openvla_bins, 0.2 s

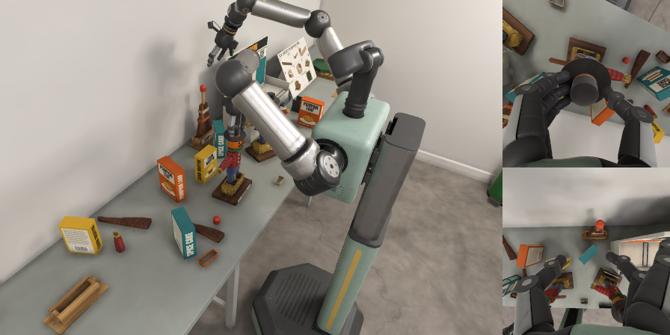R -157 -466 1514, -44 57 69, 44 -53 72, 62, tips 0 -41 145, 23 102 129, 0 39 147, -23 102 129. L -66 -150 1382, -6 77 63, -25 60 -76, 50, tips 0 34 145, 23 -33 147, 0 -33 147, -23 -33 146. Base. Camera 1095, 6 -77 -63

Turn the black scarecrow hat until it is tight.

128 128 128 128 128 128 126 128 128 128 128 128 128 128 128 128 128 128 128 129 128 127 132 61 74 91 128 125 128 128 131 128 128 131 128 128 131 128 128 128 128
